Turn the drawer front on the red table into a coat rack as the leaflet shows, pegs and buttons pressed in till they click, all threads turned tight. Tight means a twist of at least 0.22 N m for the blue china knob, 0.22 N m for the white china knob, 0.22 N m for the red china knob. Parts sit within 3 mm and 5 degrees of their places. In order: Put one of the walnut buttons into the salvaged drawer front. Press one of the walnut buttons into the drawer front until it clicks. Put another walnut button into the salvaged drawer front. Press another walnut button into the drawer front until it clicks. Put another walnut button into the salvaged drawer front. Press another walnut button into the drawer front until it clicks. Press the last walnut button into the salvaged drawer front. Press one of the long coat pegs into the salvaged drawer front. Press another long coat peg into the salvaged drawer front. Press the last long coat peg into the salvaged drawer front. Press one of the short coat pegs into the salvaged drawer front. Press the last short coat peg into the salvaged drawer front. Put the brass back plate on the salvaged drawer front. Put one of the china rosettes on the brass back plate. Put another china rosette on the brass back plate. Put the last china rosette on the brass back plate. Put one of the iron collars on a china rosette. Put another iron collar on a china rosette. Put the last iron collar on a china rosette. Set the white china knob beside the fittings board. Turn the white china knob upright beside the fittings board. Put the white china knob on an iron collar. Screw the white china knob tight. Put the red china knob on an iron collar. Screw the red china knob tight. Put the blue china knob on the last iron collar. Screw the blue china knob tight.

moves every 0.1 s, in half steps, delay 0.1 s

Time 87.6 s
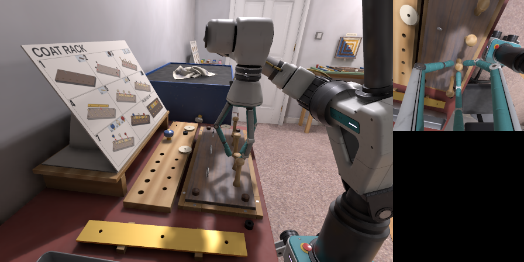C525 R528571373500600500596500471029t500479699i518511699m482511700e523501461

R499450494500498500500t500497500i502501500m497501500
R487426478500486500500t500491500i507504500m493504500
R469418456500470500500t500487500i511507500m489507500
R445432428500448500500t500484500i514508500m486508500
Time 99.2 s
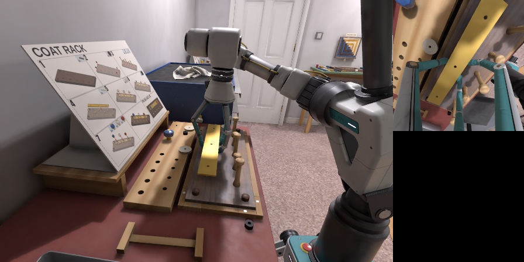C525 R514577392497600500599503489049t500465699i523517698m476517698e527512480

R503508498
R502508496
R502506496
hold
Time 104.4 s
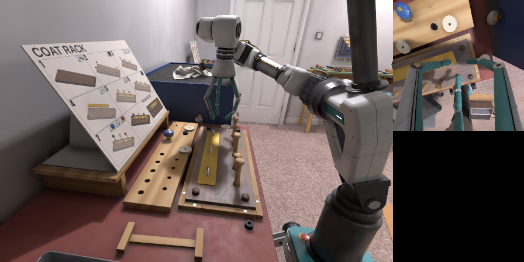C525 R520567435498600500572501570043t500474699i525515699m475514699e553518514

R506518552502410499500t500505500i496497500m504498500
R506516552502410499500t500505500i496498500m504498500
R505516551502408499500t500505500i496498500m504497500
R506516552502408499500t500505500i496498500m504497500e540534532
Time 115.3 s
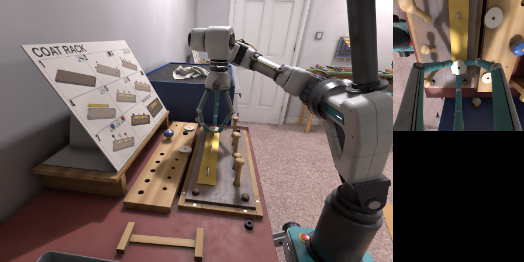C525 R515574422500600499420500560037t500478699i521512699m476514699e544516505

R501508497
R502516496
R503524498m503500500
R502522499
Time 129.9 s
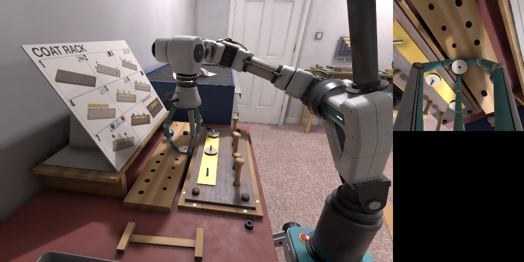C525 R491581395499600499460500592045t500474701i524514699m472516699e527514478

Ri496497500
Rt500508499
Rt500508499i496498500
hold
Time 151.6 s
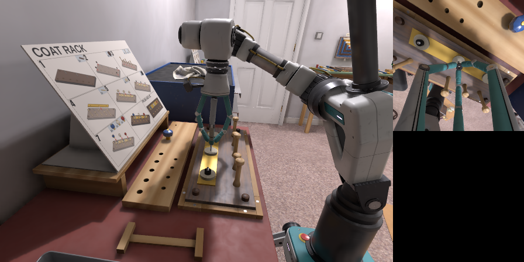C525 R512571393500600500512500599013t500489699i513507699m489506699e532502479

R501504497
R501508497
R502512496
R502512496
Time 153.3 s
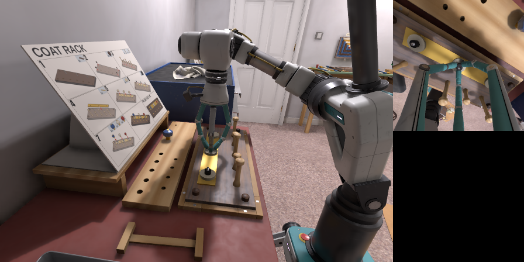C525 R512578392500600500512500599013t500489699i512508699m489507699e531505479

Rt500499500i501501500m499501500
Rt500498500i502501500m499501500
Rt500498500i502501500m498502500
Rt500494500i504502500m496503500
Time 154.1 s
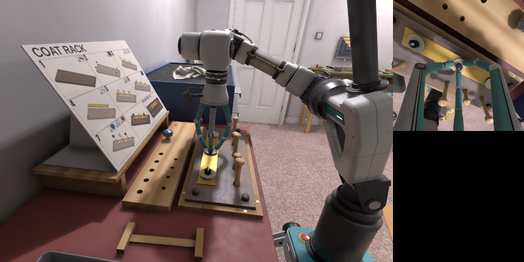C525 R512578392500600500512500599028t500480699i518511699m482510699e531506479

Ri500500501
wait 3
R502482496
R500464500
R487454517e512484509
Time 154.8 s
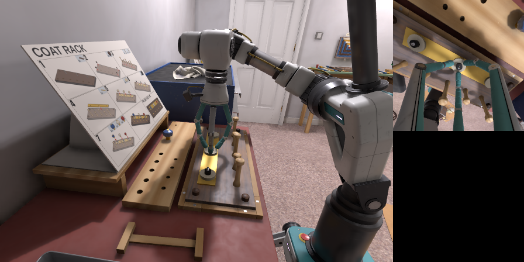C525 R512576392500600500512500599029t500479700i518511700m482510699e531505479

R472456535
R466470544
R470484539
R482492525
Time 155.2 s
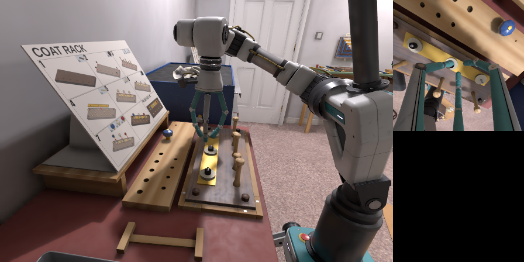C525 R506570399500600500512500599029t500479700i518511700m482510699e534503483

hold
hold
R501498497
hold
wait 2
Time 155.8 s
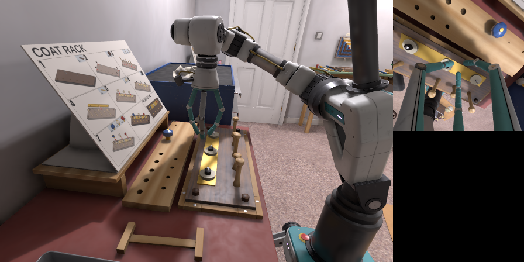C525 R505569401500600500512500599029t500479700i518511700m482510699e535503484

Rt500506501i499499501m501500502
Rt500525502i493498505m506497504
Rt500557496i487497509m511494509
Rt500580480i481496510m515490511
Rt500570471i483496506m513491508
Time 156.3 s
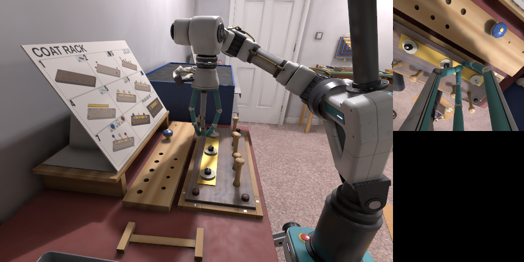C525 R505569401500600500512500599028t500539697i507509710m490505710e535503484

Rt500539477m509494502
Rt500513491m504498500
Rt500504497i497498500m503500500
Ri497497499m503501500
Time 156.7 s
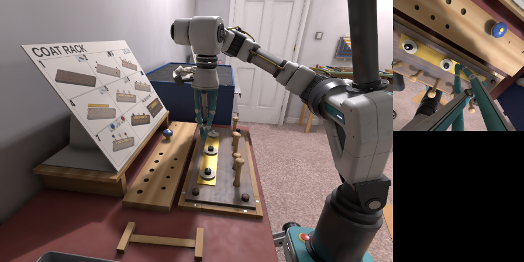C525 R505569401500600500512500599047t500578675i499509713m497498713e535503484

R499486503501494502500
R496466509503484505500
R482450532503470510500
R461448563504456514500i498497500
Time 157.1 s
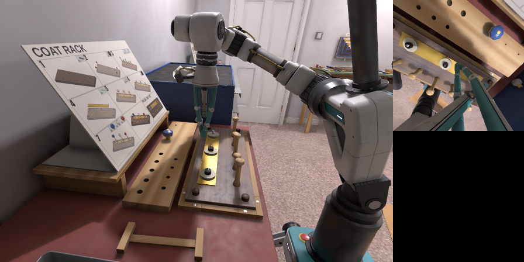C525 R503565403497600501503499600048t500579673i498508713m499497712e536502485

R440460594505446516500
R428478613508440516500e537522569
R424490618510438517500e540526570
R425496620513438518500i499498499e539528565
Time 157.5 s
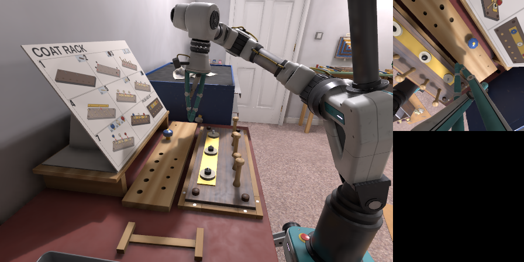C525 R491560421487599501469495595048t500579673i498508713m499497712e542505497

R423498621516440519500e539530561
R423498621516440519500i498497499e537528554
R426498617518440517500
R425500615519440516500
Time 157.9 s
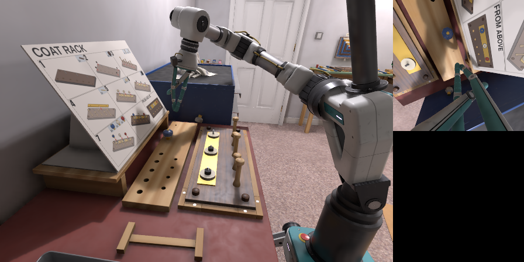C525 R476560443476597503438482576048t500579673i498508713m499497712e549509507

R434504600519446516500
R450512572517456513500
R469516542512470509500
R483516518
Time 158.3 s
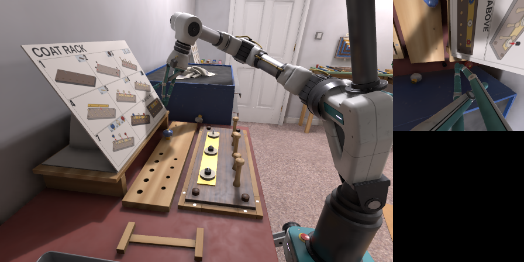C525 R465562458467594504421471553048t500579673i498508713m499497712e553514513

R493510504
R499504498
R502500496501500502500
hold
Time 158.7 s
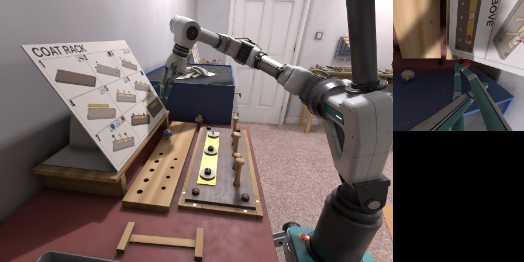C525 R464564459466594504420469551048t500579673i498508713m499497712e553515513

hold
hold
R497508499
R493520500
R490530499
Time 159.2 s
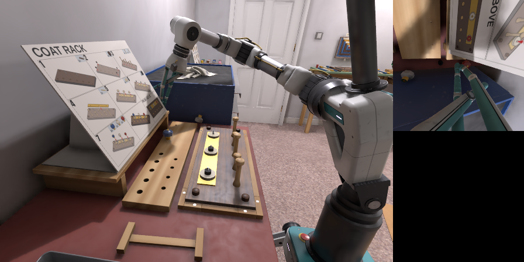C525 R463564459466594504420469551048t500579673i498508713m499497712e553515513

R489528497
R494518490
R497508483
R498500478
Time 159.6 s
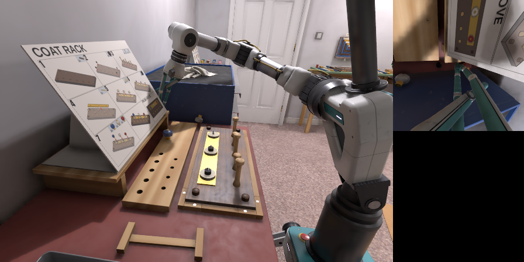C525 R461570458466594504420469551048t500579673i498508713m499497712e552517513

R500498477
R499496475
R499496475m505501499
R499496471m508501499
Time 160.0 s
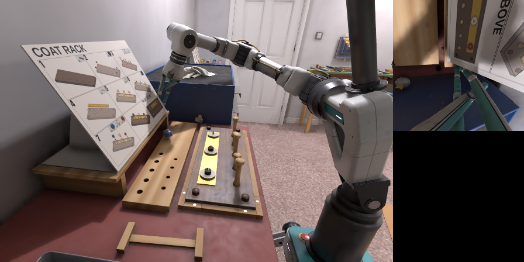C525 R461570455466594504420469551051t500579673i495509712m495498713e550517511

R500496472m508501499
R500496472m509501499
R499496475m510501498e492494491
R498498473m511501498
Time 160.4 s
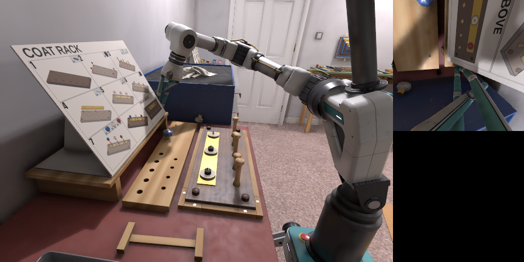C525 R461570451466594505420469551050t500579673i496509712m496498713e548516509

R500496477m510502498
R500498493m511502498
R503496512m511501498
Rm511502498
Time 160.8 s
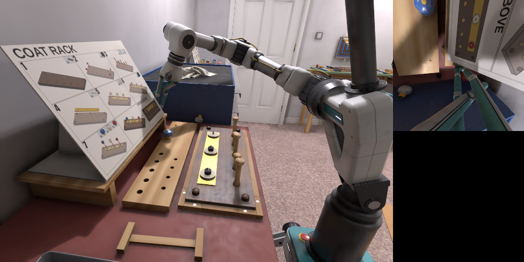C525 R460570449466594505420469551048t500579673i498509713m499498713e547515508

R503496510m507502499
R503498501m499502500
Rm498501500
Rm497501500
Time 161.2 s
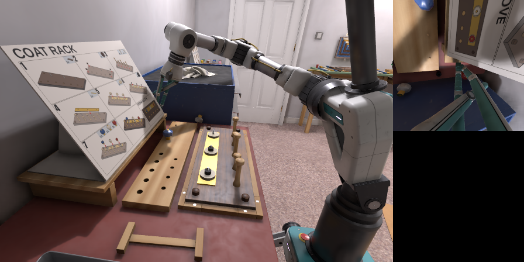C525 R460570451466594504420469551050t500579673i498509713m504496711e548515509

R503494498m496503501
R510474497
R516448500m498503501
R507418519
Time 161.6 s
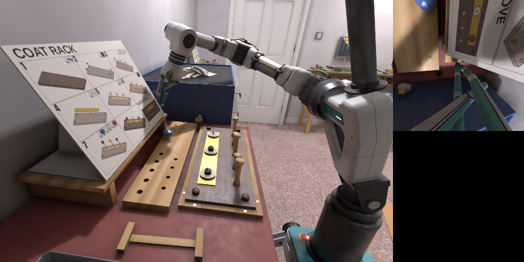C525 R461568451466594504420469551049t500579673i497508713m502496711e549514509

R491398543
R474390562
R467392569
R470410558
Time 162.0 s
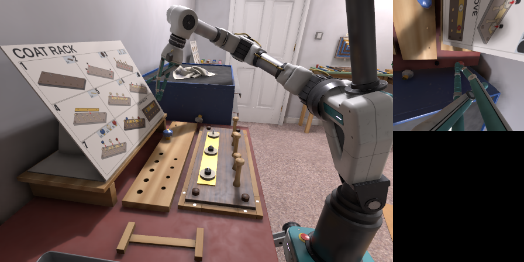C525 R459551459466594504420469551049t500579673i497508713m501496712e550509508

R477430544
R488460526
hold
hold
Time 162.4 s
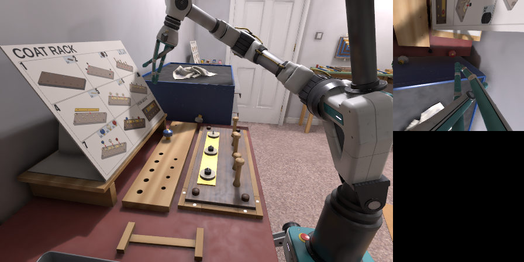C525 R455540467466594504420469551049t500579673i497508713m501496712e550506506

hold
Rt500499501i500497500m498503501
Rt500477518i513504502m486510503
Rt500432536i542518501m458527502
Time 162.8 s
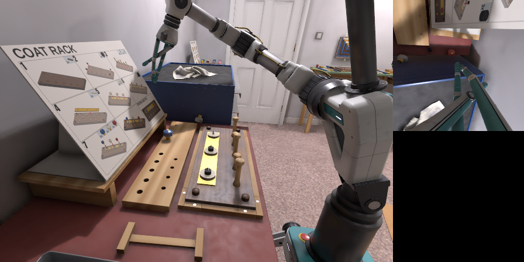C525 R455539467466594504420469551044t500573678i500509713m498498713e550506506

Rt500389536i567532494m433542494
Rt500362510i562529489m439537488
Rt500397491i547523486m455527486
Ri524512490
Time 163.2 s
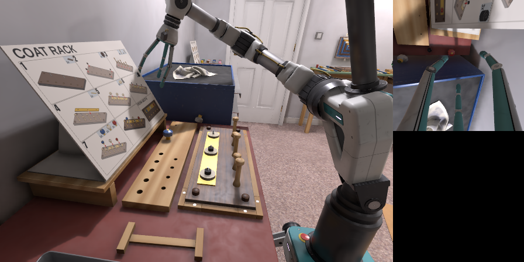C525 R455540467466594504420469551133t500436711i566539707m432539706e550506506

Rt500483493
Rm497501498
Rt500500499i499499500m502499499
Rt500507499i493496500m507496499
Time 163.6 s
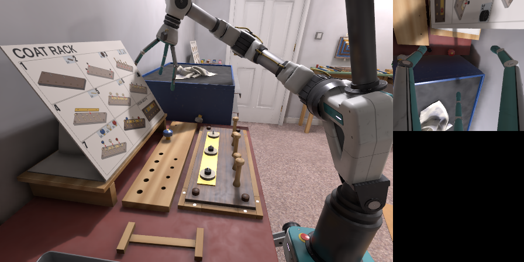C525 R455540467466594504420469551175t500405700i583548700m418547700e550506506

Rt500511500i490494500m510494500
Rt500511500i491494500m510494500
Rt500511500i491494500m510494500
Rt500511500i491495500m510494500
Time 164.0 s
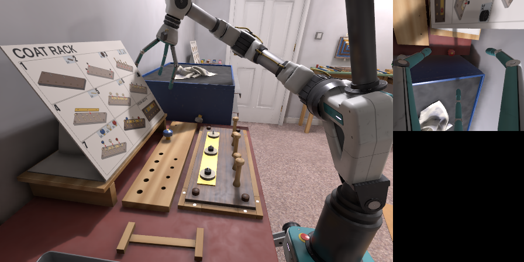C525 R455540467466594504420469551148t500419700i571540700m431540700e550506506

Rt500511500i491495500m510494500
Rt500511500i490495500m510494500
Rt500511500i490495500m510494500
Rt500511500i490495500m510494500
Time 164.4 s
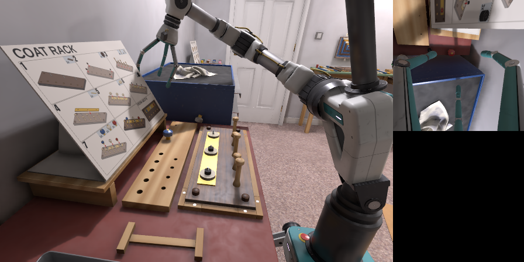C525 R455540467466594504420469551122t500432700i559534700m442533700e550506506

Rt500511500i490494500m510494500
Rt500511500i490494500m510494500
Rt500509500i491494500m504498500
Rt500504500i496497500m504498500
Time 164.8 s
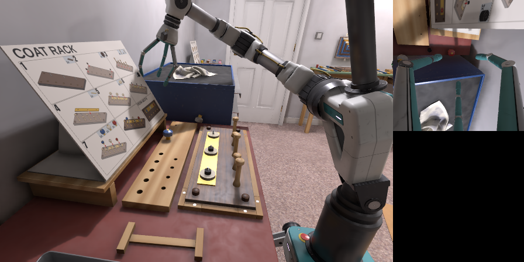C525 R455540467466594504420469551091t500448700i545526700m455525700e550506506

hold
Rt500507499i491495499m511494499
Rt500502500i498499500m501500500
hold
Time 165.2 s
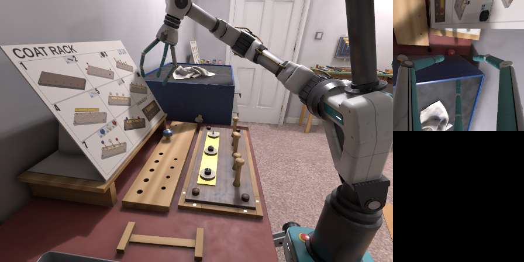C525 R455540467466594504420469551077t500454699i539522699m462522699e550506506

Rt500497500
hold
hold
hold
R525496494496512498500t500506500i495497500m505497500e509500507
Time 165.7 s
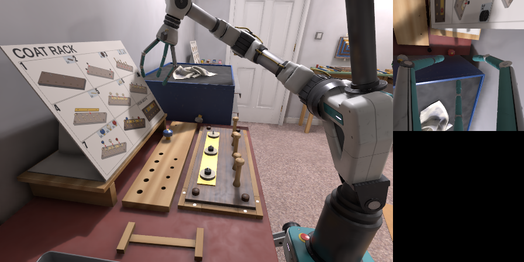C525 R455540467466594504420469551084t500451699i542524700m458525700e550506506

R549496492490528495500t500511500i490495500m510494500e517496513
R573496489482550490500t500512500i489494500m510494500
R581504487478564487500t500512500i489494500m510494500
R570528484476574484500t500512500i489494500m510494500
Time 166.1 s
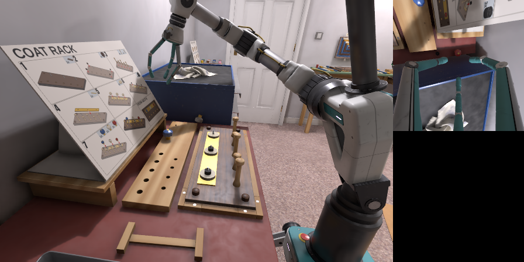C525 R463540466470595504431476568061t500463699i532518700m467519700e553505508

R553552480478576483500t500512500i489493500m511494500
R527576484481578484500t500510500i495497500m510494500
R510588489482578483500t500507498i491494497m509495497
R501592495485580483500t500501500i498499500m501499500e481532500
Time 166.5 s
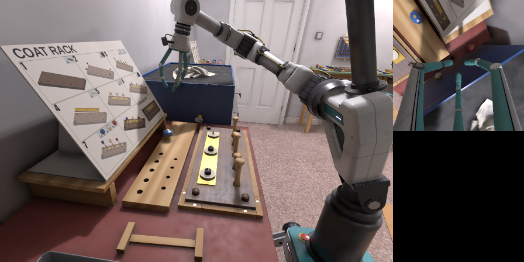C525 R473552463483599502474493596030t500479699i520511699m482511699e553509511

R498592497487580482500t500504499i494497499m505497499
R498594497490580483500t500513496i486492495m515491495
R499592498492578484500t500501500i497499500m502499500
R499582498494566487500t500495502i505503502m494503502
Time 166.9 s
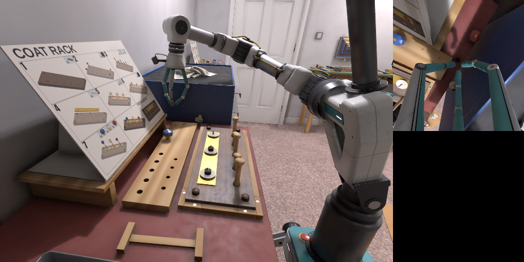C525 R473567463494600501517500599008t500488696i509505696m492505696e551513510

R500562500496552489500m490506504
R502540499499530494500
R501522497
hold
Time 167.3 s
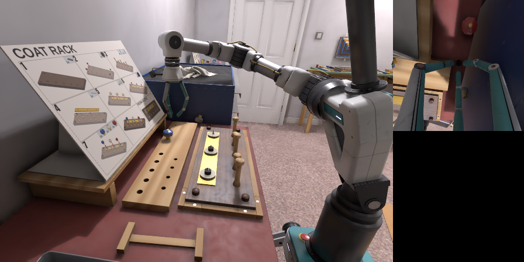C525 R473579463500600500545500589028t500480699i517510699m482510700e548519510

Ri501500500
R502498499
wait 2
R502506499498500501500
R502514499
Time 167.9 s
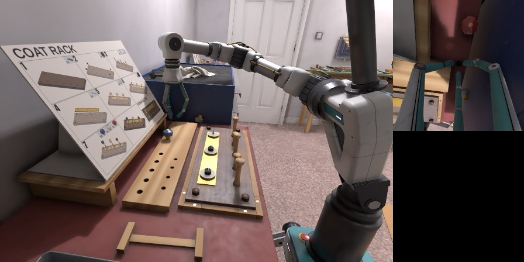C525 R473579463500600500545500589028t500480699i518510699m482510700e548519510

R502520499
R502520496
R502520496
R503518498
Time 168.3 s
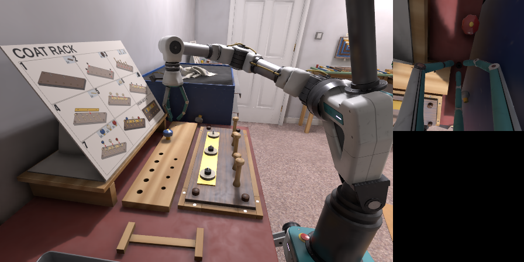C525 R473583463500600499545501589028t500480699i518510699m482510700e548521511

R502516499
R501510497
hold
hold
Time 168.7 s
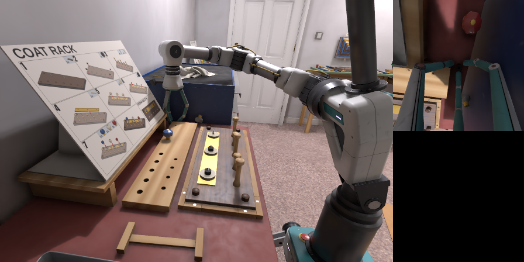C525 R473586463500600499545501589028t500480699i518510699m482510699e548522511

hold
Rt500505500i496498500m504497500
hold
Rt500505500i496498500
Rt500505500i496498500m504498500
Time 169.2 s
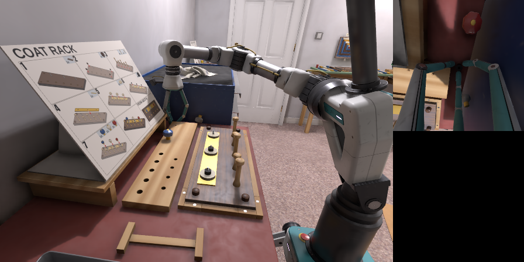C525 R473586463500600499545501589021t500484699i515509699m485509699e548522511

Ri496498500m504498500
Rt500505500i496498500m504498500
Rt500500501i501500500m504498500
Rt500503498i496497498m504497498
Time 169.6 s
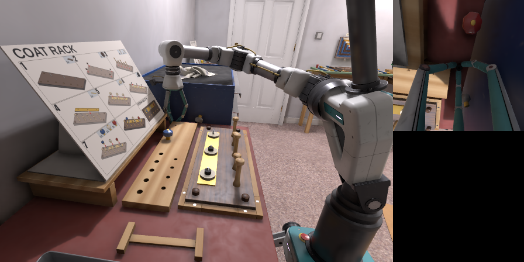C525 R473586463500600499545501589015t500488700i513508700m487508700e548522511

Rt500506497i491494496m509495496
Rm508495497
R503500498i491495498m507496498
hold
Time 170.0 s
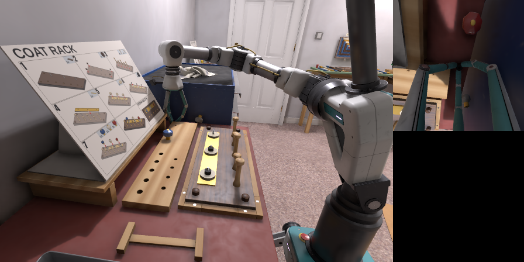C525 R473586463500600499545501589013t500489699i512507699m488507699e548522511

hold
R503488498e498494497
R508478493e500486496
R533464469500502500500
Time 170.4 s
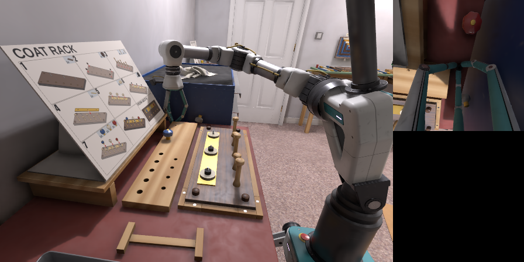C525 R473585463500600499545501589013t500489699i512507700m488506699e548521511

R562456440500506500500
R589456411500510500500
R603458396500512500500i491494496m508497497
R610462392499514498500
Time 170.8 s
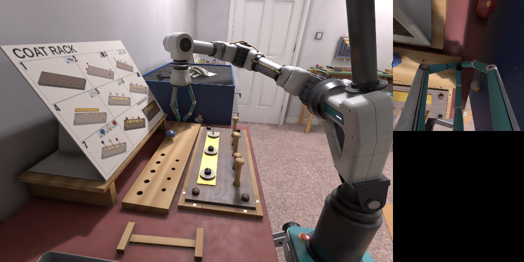C525 R486578450499600500549501587013t500489699i512507700m488507699e550517511

R612464391499514498500e497474488
R612464391501514497500e492466479
R607466394501514497500e488462472
R591472410499512498500
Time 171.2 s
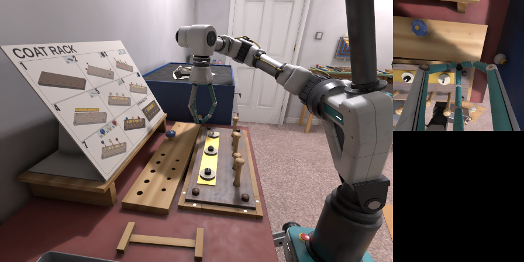C525 R506572431499600500557500582013t500489699i512507699m488507699e549510508

R567482434499508498500
R540496462
R517506482499502498500
hold
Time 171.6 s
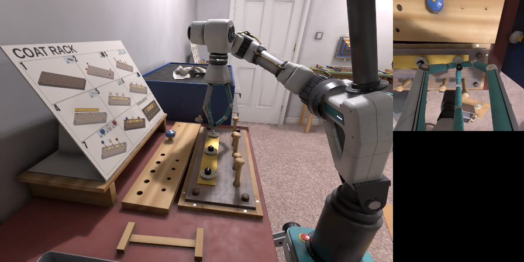C525 R515570422500600500560500580013t500489699i512507699m488507699e548507504

R502504499
hold
R502498499
hold
hold
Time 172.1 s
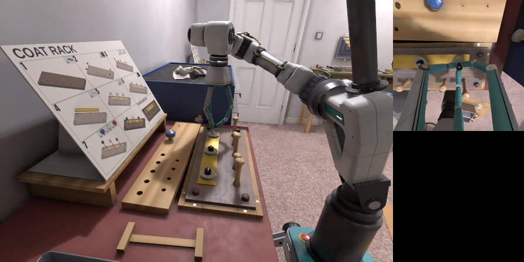C525 R515571423500600499560500580013t500489699i512507699m488507699e548508505

R500502496
R499506494
R499510494
R500512496
R501512497
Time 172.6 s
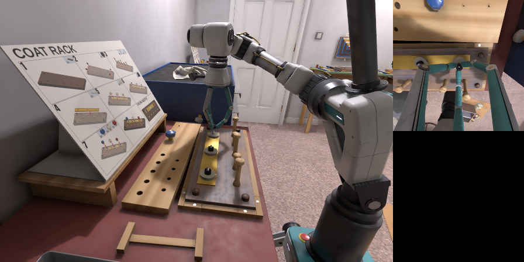C525 R514572422500600499560500580013t500489699i512507699m488507699e547509504

R501510497
hold
hold
Rt500504499m508498497
